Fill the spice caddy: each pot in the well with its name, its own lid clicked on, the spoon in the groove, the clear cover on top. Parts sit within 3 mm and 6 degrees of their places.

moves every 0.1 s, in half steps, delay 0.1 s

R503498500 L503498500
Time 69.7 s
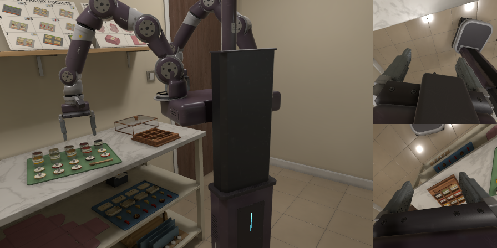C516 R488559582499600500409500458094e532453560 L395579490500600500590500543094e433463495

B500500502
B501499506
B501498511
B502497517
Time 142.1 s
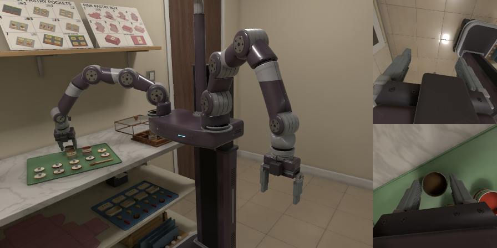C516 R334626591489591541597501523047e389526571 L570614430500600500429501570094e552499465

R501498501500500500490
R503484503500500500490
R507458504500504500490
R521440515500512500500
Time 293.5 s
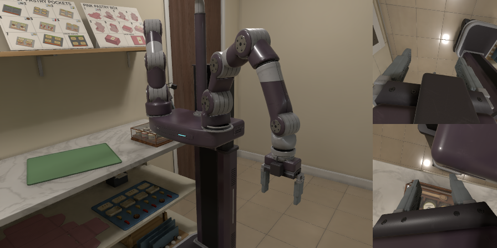C516 R478591615536593489471500404058e461477590 L571615430500600500429500570094e553499465

hold
hold
hold
hold
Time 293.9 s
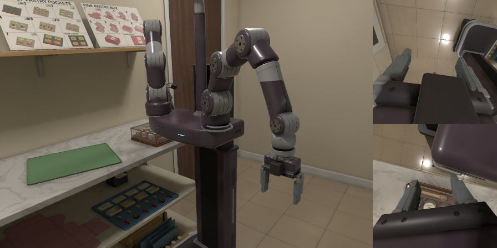C516 R478591615536593489471500404061e461477591 L570615431500600500429500570094e553499465

hold
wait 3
R496500501
hold
hold
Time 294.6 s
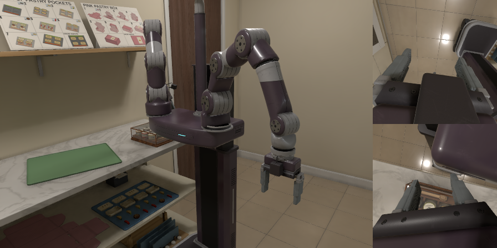C516 R477591615536593489471500404061e461477591 L570615430500600500429500570094e553499465

hold
hold
hold
hold
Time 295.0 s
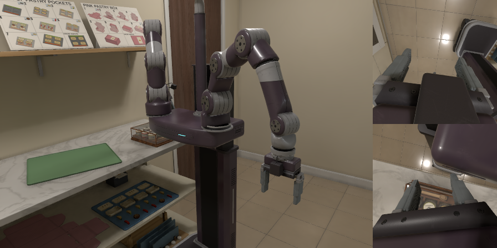C516 R477591615536593489471500404061e461477591 L570615430500600500429500570094e553499465

hold
hold
hold
hold
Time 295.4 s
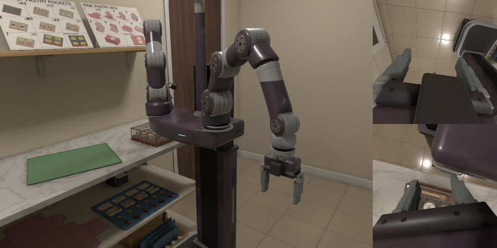C516 R477591615536593489471500404061e461477591 L570615430500600500429500570094e553499465

done
